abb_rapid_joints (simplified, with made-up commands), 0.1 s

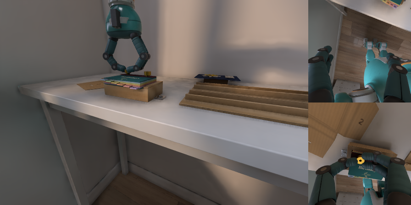R joints 130 11 -81 57 102 -89 163, 496 166 52, 0 0 -100, 1 -100 0, 8, tips 0 -13 128, 12 12 129, -12 12 129. L joints 145 103 -70 141 -43 102 -15, 261 252 204, 0 0 -100, 0 -100 0, 126, tips 0 75 145, 12 -74 147, -12 -74 147. Torso joints 378. Base. Camera 185 20 90, 91 20 -35, 22 -98 0
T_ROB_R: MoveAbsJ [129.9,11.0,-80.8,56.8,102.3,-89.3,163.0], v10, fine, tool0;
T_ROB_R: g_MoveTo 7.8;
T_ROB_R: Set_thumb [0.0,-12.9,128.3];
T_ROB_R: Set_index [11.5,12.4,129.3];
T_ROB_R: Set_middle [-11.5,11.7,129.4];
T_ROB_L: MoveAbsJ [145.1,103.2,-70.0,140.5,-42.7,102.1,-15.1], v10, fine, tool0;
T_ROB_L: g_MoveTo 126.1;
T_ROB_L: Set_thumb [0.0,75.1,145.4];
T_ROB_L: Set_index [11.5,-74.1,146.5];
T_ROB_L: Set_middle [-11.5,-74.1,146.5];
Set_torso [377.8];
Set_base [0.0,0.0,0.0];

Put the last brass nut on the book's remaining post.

T_ROB_R: MoveAbsJ [129.9,11.1,-80.8,57.0,102.2,-89.2,163.0], v10, fine, tool0;
T_ROB_R: g_MoveTo 9.8;
T_ROB_R: Set_thumb [0.0,-14.4,128.3];
T_ROB_R: Set_index [11.5,13.9,129.3];
T_ROB_R: Set_middle [-11.5,13.2,129.5];
T_ROB_L: MoveAbsJ [145.1,103.2,-70.0,140.5,-42.8,102.1,-15.1], v10, fine, tool0;
Set_base [0.0,-0.1,0.0];
